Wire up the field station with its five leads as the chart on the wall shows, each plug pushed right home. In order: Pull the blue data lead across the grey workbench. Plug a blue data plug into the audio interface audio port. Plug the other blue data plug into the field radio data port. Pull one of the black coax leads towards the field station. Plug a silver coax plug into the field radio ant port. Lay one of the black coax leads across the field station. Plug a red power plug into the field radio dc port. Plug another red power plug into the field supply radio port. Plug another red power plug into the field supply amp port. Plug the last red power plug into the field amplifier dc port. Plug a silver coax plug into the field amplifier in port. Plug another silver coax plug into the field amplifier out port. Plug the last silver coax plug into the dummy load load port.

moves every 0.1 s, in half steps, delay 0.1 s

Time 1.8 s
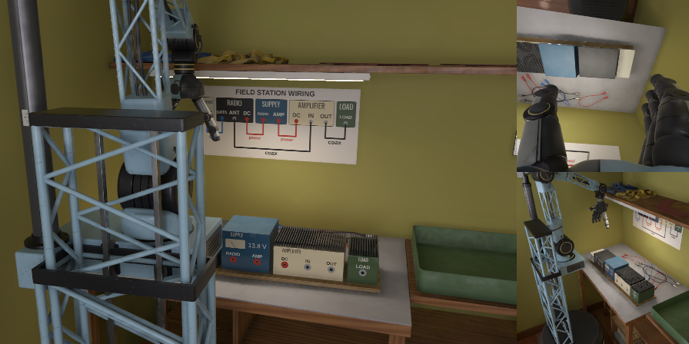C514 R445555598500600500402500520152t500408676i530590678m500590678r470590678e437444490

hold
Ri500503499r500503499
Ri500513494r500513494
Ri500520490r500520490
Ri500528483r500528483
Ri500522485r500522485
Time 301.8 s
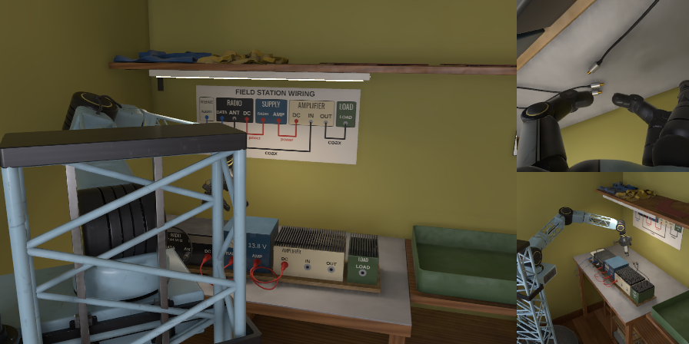C514 R477632643517597517443496582029t500473658i530624657m500525660r470624657e388542548

R501548491502566494500
R503558492501560491500
R505564492500550493500
R503560492501536496500
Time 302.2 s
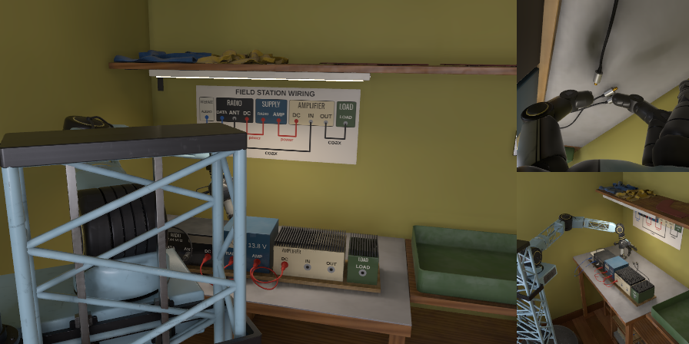C514 R478641641527596508482497598029t500473658i530624657m500525660r470624657e385554549

R504544493501520496500
R502526497501510498500
R501512498
hold
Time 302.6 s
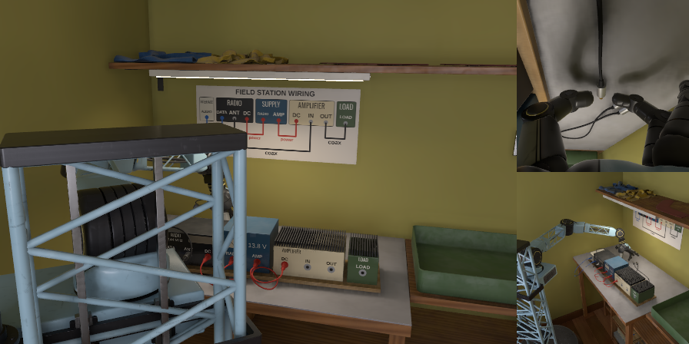C514 R478651640531595503501496600029t500473658i530624657m500525660r470624657e385564550

hold
hold
R500502500500496500500
R503506499500492500500
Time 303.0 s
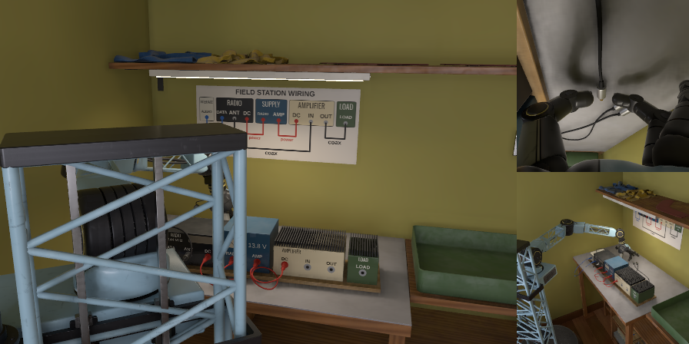C514 R479652640531595503500496600029t500473658i530624657m500525660r470624657e385564550

R503510499498490499500
R503512499
R502512501
R500510500
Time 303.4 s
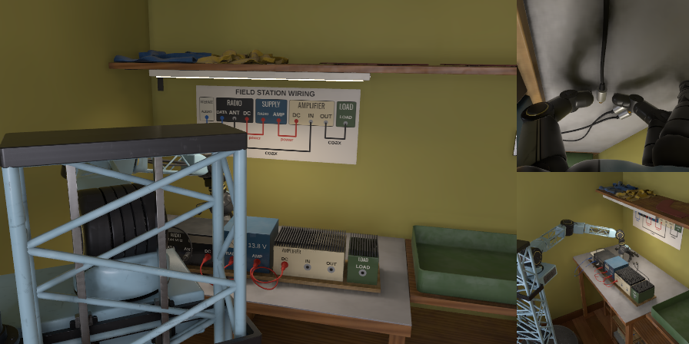C514 R479654640531595504496497600029t500473658i530624657m500525660r470624657e385565550

R500510500
R500510500
R500512500
R500500500
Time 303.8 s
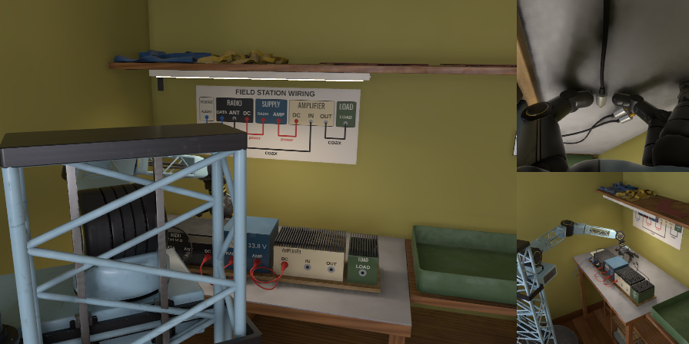C514 R479656640531595504496497600029t500473657i530624657m500525660r470624657e386566550

Ri500501500
Rt500499501i500500501
hold
hold
